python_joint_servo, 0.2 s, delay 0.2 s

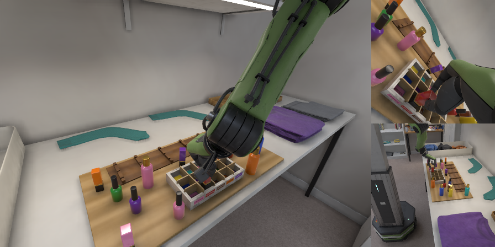R joints -56 46 105 -76 110, 24 -491 102, -37 -3 -93, 9 -100 0, 7, tips 16 32 124, 16 62 125, 7 45 63, -11 43 56. Torso joints 900. Base. Camera 265 -219 418, -47 -76 -45, -86 51 3
arm.servo_j([-0.977, 0.797, 1.828, -1.326, 1.917])
arm.gripper.move(0.007)
arm.move_thumb(0.016, 0.032, 0.124)
arm.move_index(0.016, 0.062, 0.125)
arm.move_middle(0.007, 0.045, 0.063)
arm.move_ring(-0.011, 0.043, 0.056)
torso.move(0.900)
base.move(0.000, 0.000, 0.000)

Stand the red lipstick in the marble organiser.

arm.servo_j([-0.950, 0.774, 1.784, -1.292, 1.885])
arm.gripper.move(0.000)
arm.move_thumb(0.018, 0.048, 0.119)
arm.move_index(0.018, 0.047, 0.120)
arm.move_ring(-0.011, 0.044, 0.056)
base.move(0.000, 0.000, 0.001)
